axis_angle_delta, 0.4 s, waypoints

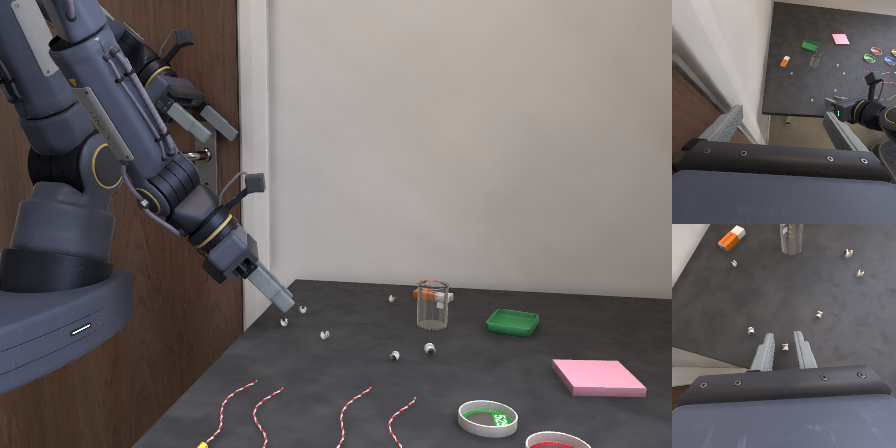R 413 193 40, 60 33 -73, 48 -88 0, 26. L 219 353 262, 77 10 -64, 14 -99 2, 110. Camera 772 -580 291, -34 93 -17, 94 34 1

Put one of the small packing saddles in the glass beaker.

right position: 0.3 0.2 -2.3; rotation: 0.07 -0.19 -0.98 0.2
left position: 0.0 0.0 0.0; rotation: 0.65 -0.76 -0.04 0.1
